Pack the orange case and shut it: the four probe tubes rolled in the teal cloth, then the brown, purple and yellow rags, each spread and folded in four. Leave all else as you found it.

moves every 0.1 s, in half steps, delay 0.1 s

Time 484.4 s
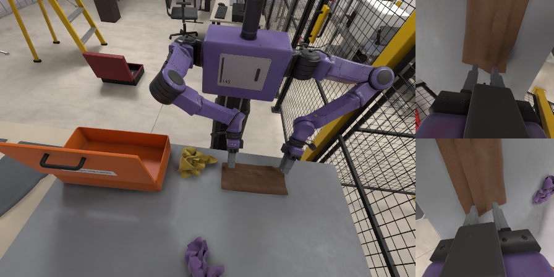C552 R537693362501583445493445417030e473595375 L598693357479585451507551586030e676608416

R502494481529500501500 L486492484523496489500
R504492478534502499491 L484490483531496486491
R507490477538500499500 L480490481534496485500
R507494477538500499494e476504504 L477492480536496484495
R510502476538500499500 L473504478536496484500
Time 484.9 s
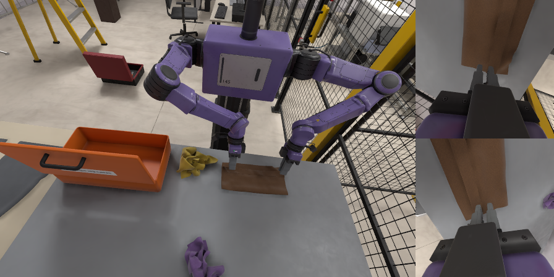C552 R538692358500593463493463407013e469592376 L595692354488594467508534594013e672605402

R512516475538502500495 L470516479534496485494e435482400
R513530477535502501500 L471528482530498488500e435490413
R513538482530500501500 L477536489525498490500e444504433
R509540491520500501500 L486538493516500494500
R504536497 L494536499
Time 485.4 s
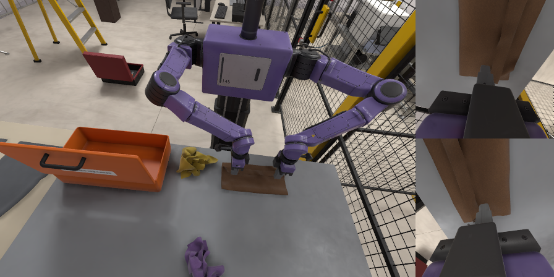C552 R541697353500600493492493401000e471601375 L588697349500600493508507599000e656602379

R501526503 L499526502
R500518504 L501516503
R500510504 L500508504
R500504504 L501504507
R501500512 L501502512
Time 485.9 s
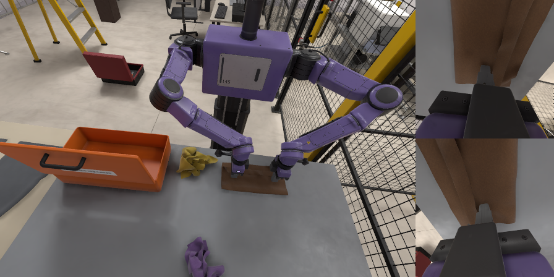C552 R541702353500600495492495400000e472603375 L588702350500600495508505600000e655603378

R502498519 L502500519
R503498526 L503498526
R502500532e496500500 L502498532
R502500537 L500500536
R500500536 L502500537
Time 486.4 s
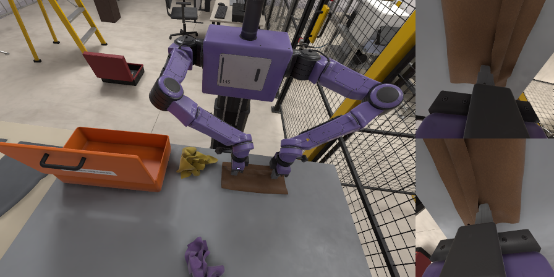C552 R541702358500600494492494400000e471602375 L588702355500600494508506600000e657603380

R501500534 L502500537
R502500537 L503500535
R502500537 L503500535
R502500537 L502500537
R503500535e500498500 L502500537
